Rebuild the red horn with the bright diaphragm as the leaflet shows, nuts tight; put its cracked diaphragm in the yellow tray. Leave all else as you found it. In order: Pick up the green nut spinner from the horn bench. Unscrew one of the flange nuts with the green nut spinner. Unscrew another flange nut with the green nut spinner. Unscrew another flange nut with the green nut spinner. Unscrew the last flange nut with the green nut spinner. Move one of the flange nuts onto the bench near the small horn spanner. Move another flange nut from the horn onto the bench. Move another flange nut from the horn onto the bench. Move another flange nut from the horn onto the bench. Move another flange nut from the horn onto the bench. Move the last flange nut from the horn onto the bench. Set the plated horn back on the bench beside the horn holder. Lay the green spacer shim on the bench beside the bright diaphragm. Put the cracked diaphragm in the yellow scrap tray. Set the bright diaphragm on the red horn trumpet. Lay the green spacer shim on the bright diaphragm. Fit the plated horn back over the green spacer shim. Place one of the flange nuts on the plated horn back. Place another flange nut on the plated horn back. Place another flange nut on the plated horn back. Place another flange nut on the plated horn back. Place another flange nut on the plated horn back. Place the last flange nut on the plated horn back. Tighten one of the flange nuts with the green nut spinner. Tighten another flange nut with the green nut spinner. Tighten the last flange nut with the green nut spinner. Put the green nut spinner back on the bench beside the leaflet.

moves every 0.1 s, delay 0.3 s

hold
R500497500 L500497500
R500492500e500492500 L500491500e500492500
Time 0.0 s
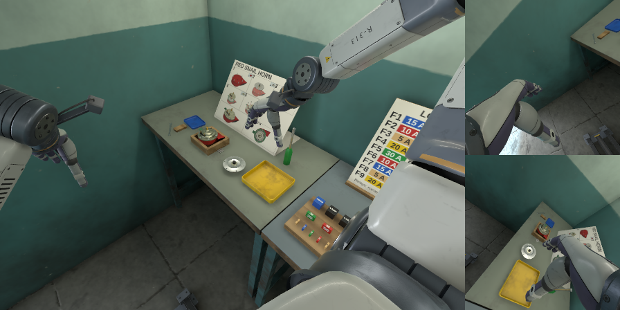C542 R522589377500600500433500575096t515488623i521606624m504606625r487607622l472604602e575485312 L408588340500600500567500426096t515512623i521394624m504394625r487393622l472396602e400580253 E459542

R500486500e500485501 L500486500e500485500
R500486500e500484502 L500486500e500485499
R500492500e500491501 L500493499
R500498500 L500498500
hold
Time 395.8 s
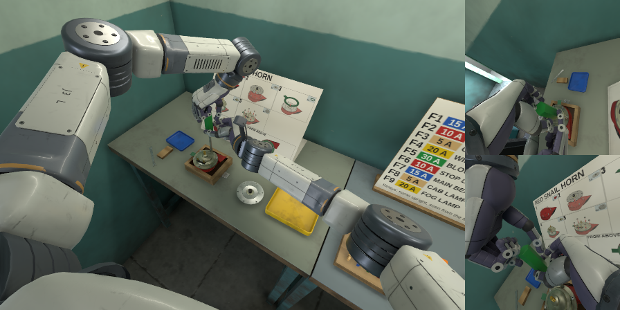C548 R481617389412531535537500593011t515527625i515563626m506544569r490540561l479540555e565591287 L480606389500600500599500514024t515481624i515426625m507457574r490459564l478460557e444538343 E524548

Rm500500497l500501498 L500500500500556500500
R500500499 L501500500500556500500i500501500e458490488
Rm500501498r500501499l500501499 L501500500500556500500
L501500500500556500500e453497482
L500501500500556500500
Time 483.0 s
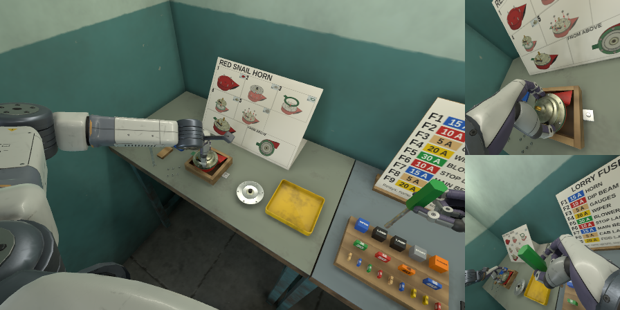C548 R594593306416531545548500588011t515528624i515564625m507545563r490543556l478542551e635553186 L476641380500600500501500400068t515493625i524413625m506409625r490458557l478459551e402565326 E524548

L510490499
L520488499
L534490499e525500516
L543494500500499500500e535503520
L550498499e542505521
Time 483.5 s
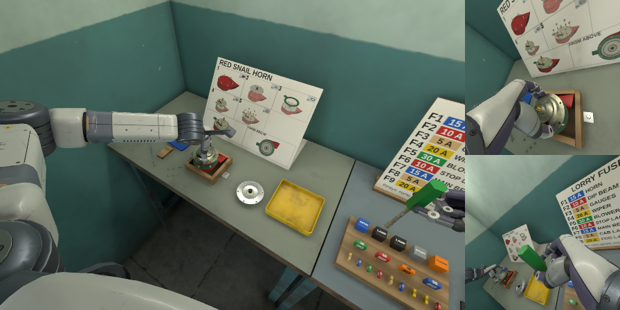C548 R594593306416531545548500588011t515528624i515564625m507545563r490543556l478542551e635553186 L477636380500600500501500400068t515493625i524413625m506409625r490457556l478458551e402564327 E524548

L549501499500499500500
L543508499
L535517499500499500500
L526526499
L520532499
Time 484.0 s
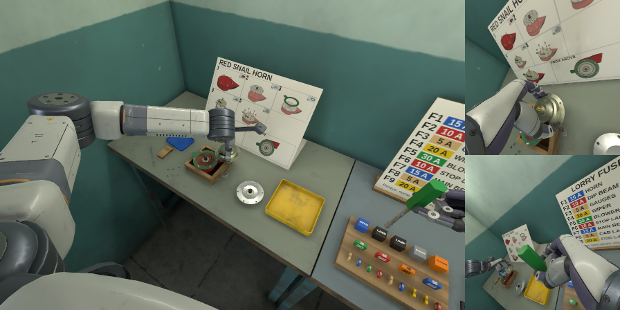C548 R594593306416531545548500588011t515528624i515564625m507545563r490543556l478542551e634553186 L499633380500600499502499400068t515493625i524413625m506409625r490457556l478458551e419566336 E524548

L513533499500499500500e520516500
L510529500e516513499
L507520500e511509499
L503514499
L501508500
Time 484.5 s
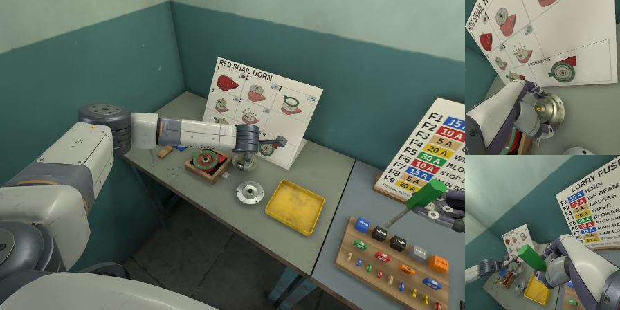C548 R594593306416531545548500588011t515528624i515564625m507545563r490543556l478542551e634553186 L512645380500600499503499400068t515493625i524413625m506409625r490457556l478458551e434574338 E524548

L500504500
L500501500
hold
hold
L499500500t501490500i499505500m500506500
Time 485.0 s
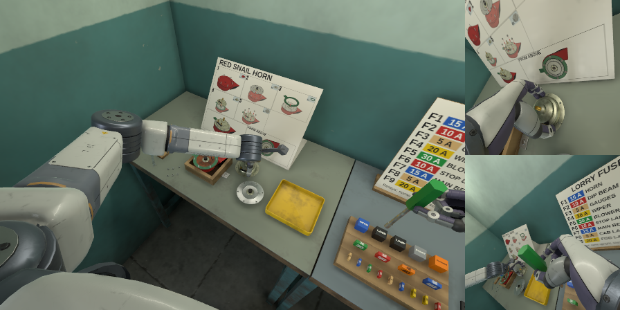C548 R594593306416531545548500588011t515528624i515564625m507545563r490543556l478542551e635553186 L514654380500600499503499400068t515493625i524413625m506409625r490457556l478458551e438578337 E524548

Lt500497500i500502500m500502500
Lt500501500i500499500m500499500
Lt500503500i500497500m500497500
Lt500504500i500496500m500496500
Lt500503500m500498500
Lt500503500i500498500m500501500r500501502l500501501
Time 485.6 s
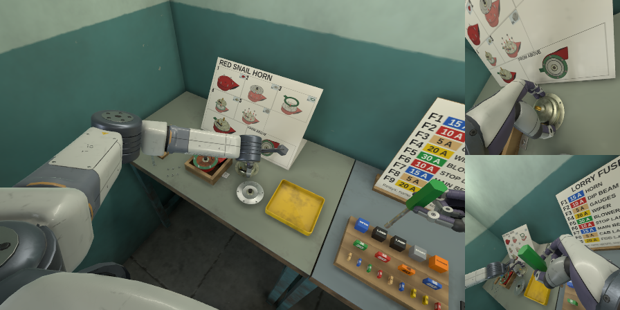C548 R594593306416531545548500588011t515528624i515564625m507545563r490543556l478542551e635553186 L514654380500600499503499400069t515494625i524412625m506409625r490457556l478458551e437578337 E524548

Lr500502506l500502505
Li500499500r500502504l500501504
Lr500503504l501501506
Lr500502504
L500498500l501501504
L500495500l500500502
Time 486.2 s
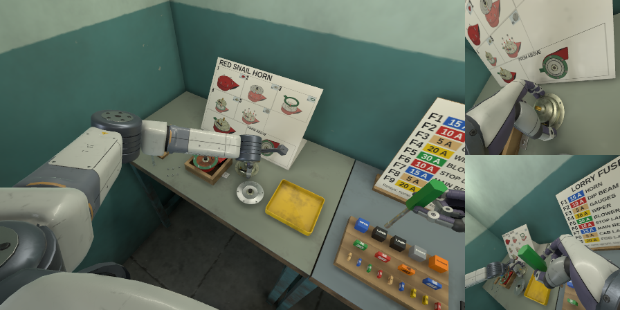C548 R594593306416531545548500588011t515528624i515564625m507545563r490543556l478542551e635553186 L514654380500600499503499400077t515499625i524408625m506407625r490459560l478460555e437578337 E524548

L500488500r500500502
L500481499r500499501
L500472500r500499501
L500467500r500499501e494484504
L500472500e496485504
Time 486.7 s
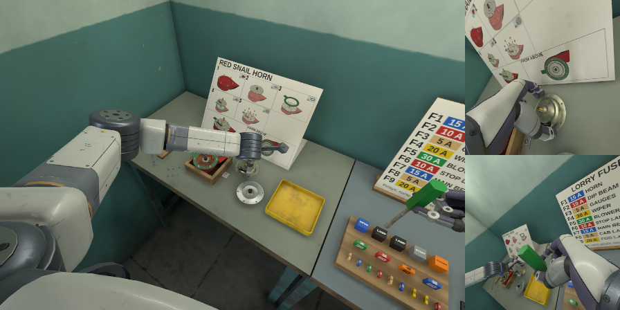C548 R594593306416531545548500588011t515528624i515564625m507545563r490543556l478542551e635553186 L514651380500600499503499400077t515499625i524408625m506407625r490461565l478461559e437577338 E524548

L500480500e498488503
L500490500e499495501
hold
L500500500
hold
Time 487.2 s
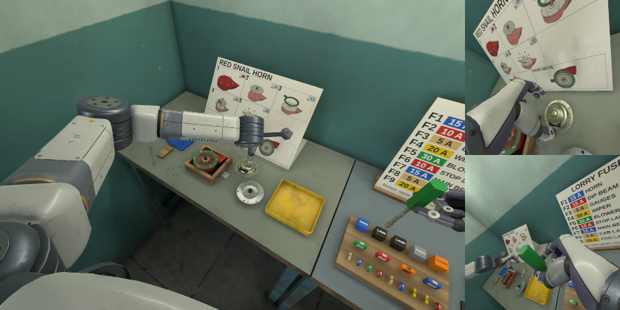C548 R594592306416531545548500588011t515528624i515564625m507545563r490543556l478542551e635553186 L514638380500600499503499400077t515499625i524408625m506407625r490460566l478461559e434570339 E524548

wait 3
Lt500501500i499498500m500506499
Lt500505500i496493500m499527491
Lt500510499i493489499m499541473
Lt500511498i493490498m500537458
Lm502522461
Lm501508477
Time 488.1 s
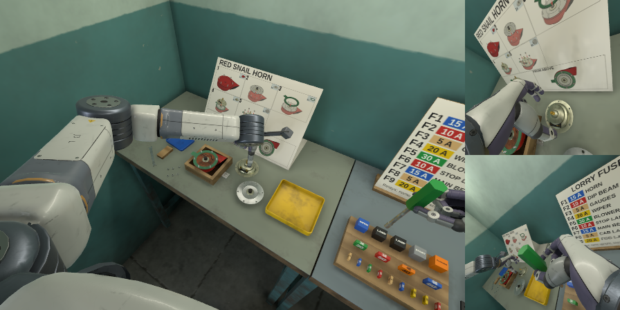C548 R594593306416531545548500588011t515528624i515564625m507545563r490543556l478542551e635553186 L514637380500600499503499400073t515502625i521402626m505426620r490460566l478461559e434570339 E524548

Lm500502491
hold
hold
hold
L499496500500501500500t500496501i499504501
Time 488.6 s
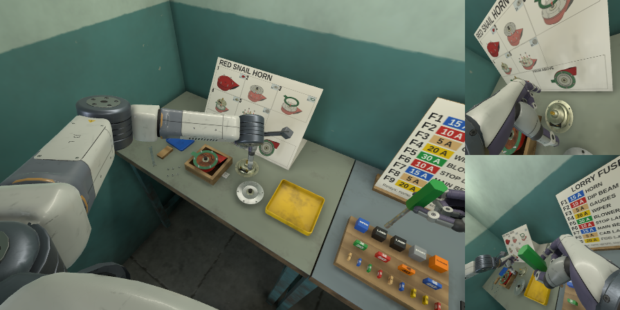C548 R594593306416531545548500588011t515528624i515564625m507545563r490543556l478542551e635553186 L514637380500600499503499400071t515512623i516395624m506456575r490460566l478461559e434570339 E524548

L497492500500502500500t500484501i499518498
L493485501500504500500t500482496
L489481502500507500500t500485493i500514491
L480482504500509500500t501487485i501512485
L472487504500509500500t501489487i501511487
L465493505500509500500t502488490i502510492e463489489
L462498506500510500500t501490496i501509498e461489486
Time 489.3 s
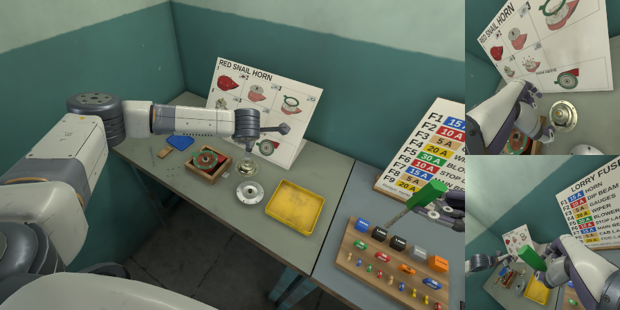C548 R594593306416531545548500588011t515528624i515564625m507545563r490543556l478542551e634553186 L511632380500600499498499400043t515493620i515414621m506456575r490460566l478461559e430567339 E524548

L459500507500510500500i501505500e460490483
L459500507500510500500t500498500i501505500
L459500506500510500500
L459501506500510500500
L460501506500510499500t501497500
